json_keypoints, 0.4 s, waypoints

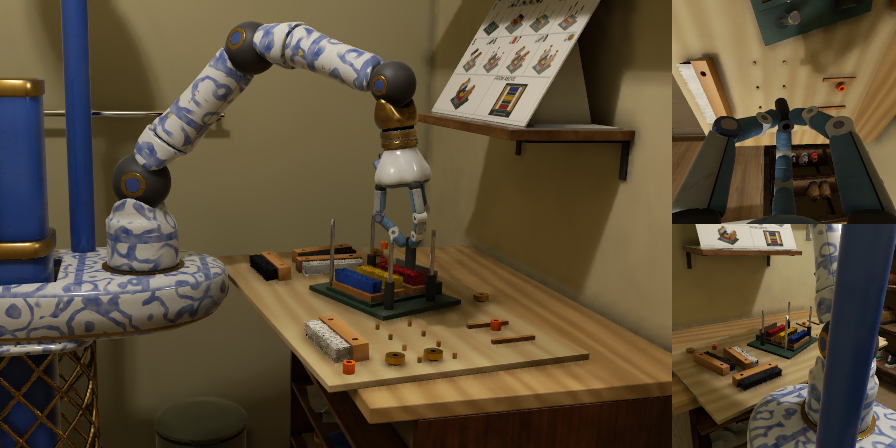R 476 -378 173, 13 -8 -99, 90 -41 15, 12, tips 0 -13 146, 13 7 146, -13 7 145. Base. Camera 25 -1562 445, 26 95 -20, 97 -26 3
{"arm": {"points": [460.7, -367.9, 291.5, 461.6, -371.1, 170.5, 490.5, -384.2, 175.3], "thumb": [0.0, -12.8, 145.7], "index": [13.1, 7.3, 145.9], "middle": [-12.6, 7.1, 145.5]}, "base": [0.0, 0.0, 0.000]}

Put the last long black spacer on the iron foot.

{"arm": {"points": [424.0, -225.8, 326.2, 431.0, -228.5, 206.0, 450.7, -230.0, 208.8], "thumb": [0.0, -4.6, 141.4], "index": [1.8, 0.8, 139.8], "middle": [-2.5, 1.5, 139.9]}}
